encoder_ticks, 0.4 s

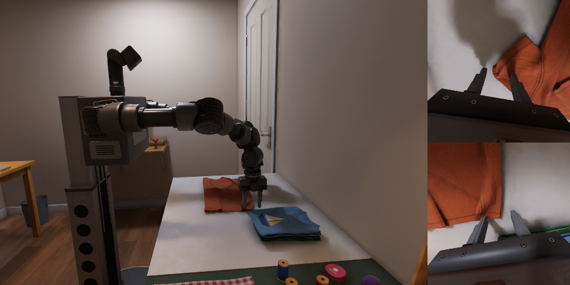R joints 94 10 -124 66 -60 17 -123, 623 -167 27, 0 1 -100, 100 4 0, 50. L joints 90 2 -127 44 -57 19 -127, 701 159 27, 14 1 -99, -99 -4 -14, 51. Torso joints 718. Base. Camera 435 -1090 468, 3 98 -18, 100 -4 -2
3117,2159,635,2799,1365,2240,650,50,3076,2068,601,2551,1400,2270,606,51,718,0,0,2048

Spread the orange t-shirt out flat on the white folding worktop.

3173,2154,662,2838,1322,2262,679,50,3147,2104,651,2684,1325,2274,652,51,718,0,0,2048
